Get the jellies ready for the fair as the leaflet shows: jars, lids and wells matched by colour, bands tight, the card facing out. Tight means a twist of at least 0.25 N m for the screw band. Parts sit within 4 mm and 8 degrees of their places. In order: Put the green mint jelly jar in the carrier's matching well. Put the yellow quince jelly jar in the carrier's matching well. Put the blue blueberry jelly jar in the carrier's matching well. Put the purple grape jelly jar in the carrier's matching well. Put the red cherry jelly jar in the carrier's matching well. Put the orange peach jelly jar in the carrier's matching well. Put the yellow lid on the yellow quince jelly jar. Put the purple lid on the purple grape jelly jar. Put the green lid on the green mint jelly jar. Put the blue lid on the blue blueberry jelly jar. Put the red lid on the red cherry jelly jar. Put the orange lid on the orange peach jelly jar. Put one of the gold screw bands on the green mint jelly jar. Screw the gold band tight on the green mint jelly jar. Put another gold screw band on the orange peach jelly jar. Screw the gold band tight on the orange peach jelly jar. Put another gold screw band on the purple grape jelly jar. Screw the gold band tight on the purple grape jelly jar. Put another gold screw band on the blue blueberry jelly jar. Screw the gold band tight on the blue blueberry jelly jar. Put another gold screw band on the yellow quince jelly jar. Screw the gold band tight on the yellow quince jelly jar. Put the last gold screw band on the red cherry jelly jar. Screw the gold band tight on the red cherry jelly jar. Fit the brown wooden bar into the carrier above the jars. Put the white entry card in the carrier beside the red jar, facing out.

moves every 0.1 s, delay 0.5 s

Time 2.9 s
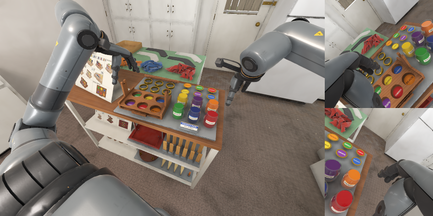C545 R570577347500600500555500584096t517487622i529606624m506607625r482607621e606536252 L462563361501600501446501416096t517513622i529394623m506393625r482393621e401581301 E533544

hold
R500498500 L500498500
R500493500e500493500 L500493500e500493500
R500485500e500485500 L500485500e500485499
R500479499e500479500 L500479499e500479499
R500475499e500477500 L500475499e500476501
R500472499e499475500 L500472499e500474503
R500475500e499477500 L500475500e500477502
R501481500e500481500 L500481500e500481500
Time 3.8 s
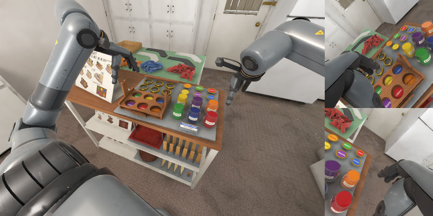C545 R570576347500600500555500584096t517487622i529606624m506607625r482607621e606537252 L462563361501600501446501416096t517513622i529394623m506393625r482393621e401582301 E533544

R500482500e500481500 L500482500e500482499
R500481500e500481500 L500481500e500481499
R500479500e500479500 L500479500e500479500
R500480500e500480500 L500480500e500480500
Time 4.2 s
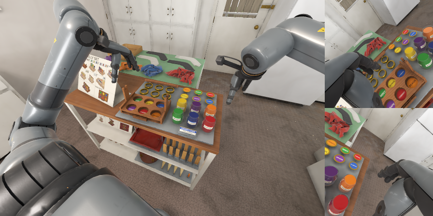C545 R570575347500600501555500584096t517487622i529606624m506607625r482607621e606537252 L462561361501600501446501416096t517513622i529394623m506393625r482393621e401581302 E533544

R500480500e500480500 L500480500e500480500
R500481500e500480500 L500480500e500481500
R500483499e501481500 L500483500e500482498
R500489499e501486500 L500489499e499487496
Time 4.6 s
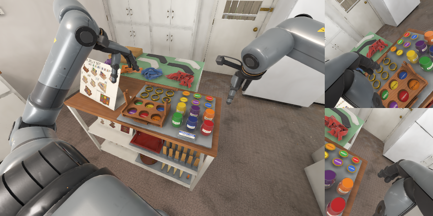C545 R570575347500600500555500584096t517487622i529606624m506607625r482607621e606537252 L462561361501600501446501416096t517513622i529394623m506393625r482393621e401581302 E533544

hold
hold
hold
hold
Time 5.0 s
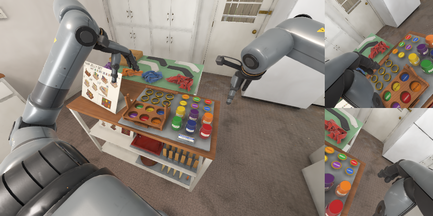C545 R570575348500600500555500584096t517487622i529606623m506607625r482607621e606537252 L462561361501600501446501416096t517513622i529394623m506393625r482393621e401581302 E533544

hold
B499500501
B497500507
R500499500 B493500518
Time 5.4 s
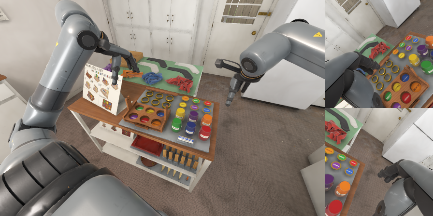C545 R570577347500600500555500584096t517487622i529606623m506607625r482607621e606537252 L462563361501600501446501416096t517513622i529394623m506393625r482393621e401581301 E533544

B488500531
B484499543
R495498499 L495499498 B480499552
B476499560
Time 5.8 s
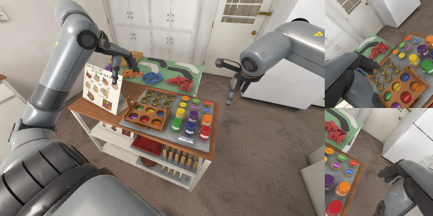C545 R570577347500600500555500584096t517487622i529606623m506607625r482607621e606536252 L462563361500600501446501416096t517513622i529394623m506393625r482393621e401581301 E533544

B473498565
R500499498 L500499498 B471498571
B470498575
R499499499 B469498576
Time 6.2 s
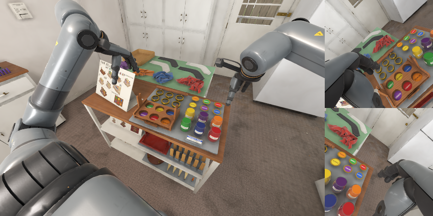C545 R570577347499600500555500584096t517487622i529606623m506607625r482607621e607536250 L462563361500600500446501416096t517513622i529394623m506393625r482393621e403581304 E533544

B468498578
B469498576
B471498573
B472498568
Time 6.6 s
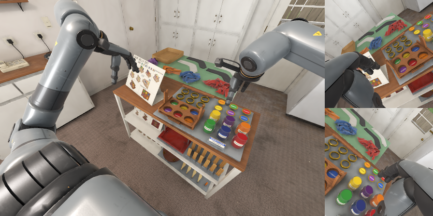C545 R569577348500600500555500584096t517487622i529606623m506607625r482607621e608536250 L462563361501600500446501416096t517513622i529394623m506393625r482393621e404581305 E533544

B474498563
B478498554
B481499545
R502501500 B485499535
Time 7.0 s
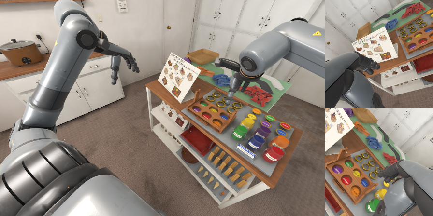C545 R570577348500600500555500584096t517487622i529606623m506607625r482607621e608536251 L462563361501600501446501416096t517513622i529394623m506393625r482393621e405581305 E533544

L503500501 B489499525
R504501500 B494499515
R503500500 L503500501 B500499505
B510499501
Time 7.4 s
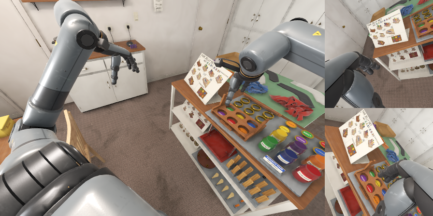C545 R570577348500600500555500584096t517487622i529606623m506607625r482607621e607536252 L462563361501600501446501416096t517513622i529394623m506393625r482393621e404581304 E533544

B522499502
B534500505
B545500508
B554500507
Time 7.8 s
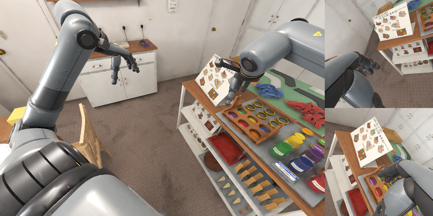C545 R570577348500600500555500584096t517487622i529606623m506607625r482607621e606536253 L462563361501600501446501416096t517513622i529394623m506393625r482393621e402581302 E533544

B559500506
B562500507
B561501507
B558501506
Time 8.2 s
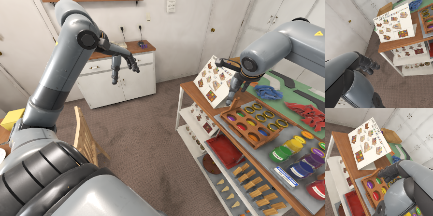C545 R570576348500600501555499584096t517487622i529606624m506607625r482607621e605536251 L462563362501600501446501416096t517513622i529394623m506393625r482393621e400581301 E533544

B553501505
B545500502
B533500502
R499498496 B521500502
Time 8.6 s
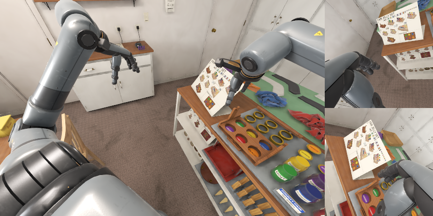C545 R570577347500600500555500584096t517487622i529606623m506607625r482607621e604536249 L462563361501600501446501416096t517513622i529394623m506393625r482393621e399581298 E533544

hold
hold
hold
hold
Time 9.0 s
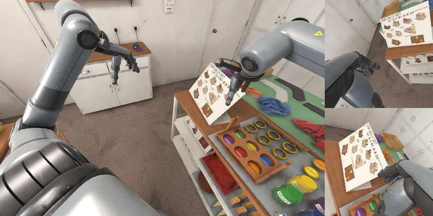C545 R570577347500600500555500584096t517487622i529606623m506607625r482607621e604536249 L462563361500600500446500416096t517513622i529394623m506393625r482393621e400581298 E533544

hold
hold
hold
hold
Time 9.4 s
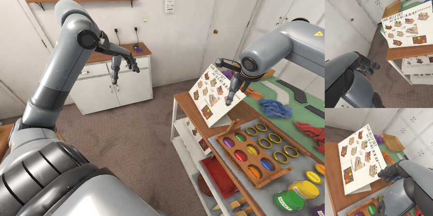C545 R570577347500600500555500584096t517487622i529606623m506607625r482607621e606536252 L462563361501600501446501416096t517513622i529394623m506393625r482393621e401581302 E533544

hold
hold
E498500
E484500
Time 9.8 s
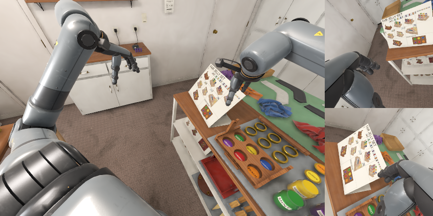C545 R570577347500600500555500584096t517487622i529606623m506607625r482607621e606536252 L462563361500600500446501416096t517513622i529394623m506393625r482393621e401581301 E533544

E458501
E425502
E393503
E369504
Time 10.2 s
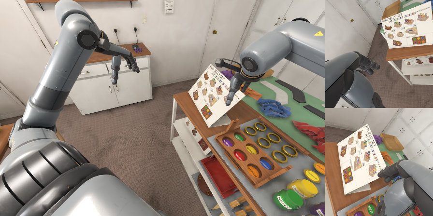C545 R570577348500600500555500584096t517487622i529606623m506607625r482607621e606536252 L462563361501600501446501416096t517513622i529394623m506393625r482393621e401581301 E533544

E355505
E354505
E364504
E385503
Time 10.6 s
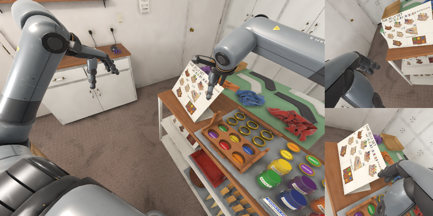C545 R544577359500600500536500593096t517487622i529606623m506607625r482607621e599536273 L436563351500600501464501407096t517513622i529394623m506393625r482393621e388581280 E522544

E415502
E451502
hold
hold
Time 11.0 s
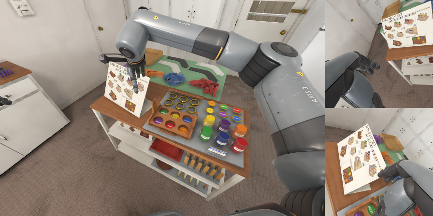C546 R460576360500600500476500597096t517487622i529606623m506607625r482607621e554536321 L376563291500600501524501403096t517513622i529394623m506393625r482393621e378580206 E487545

hold
hold
hold
hold
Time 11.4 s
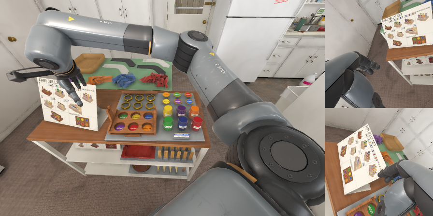C547 R416576338500600500444500583096t517487622i529606623m506607625r482607621e518536335 L362562244500600501557501418096t517513622i529394623m506393625r482393621e394580165 E466546

hold
Rr500498500
Rr502475501
Rr505446485
Rr504442459
Rr502463447
Rr500487466
Rr500498488
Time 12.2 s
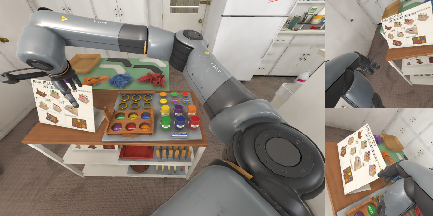C547 R414576337500600500442500582096t517487622i529606623m506607625r482605621e517536335 L362562242500600501558501419096t517513622i529394623m506393625r482393621e395580163 E465546

Rr500500495
hold
R500501499499500500500
R500503495497500501500
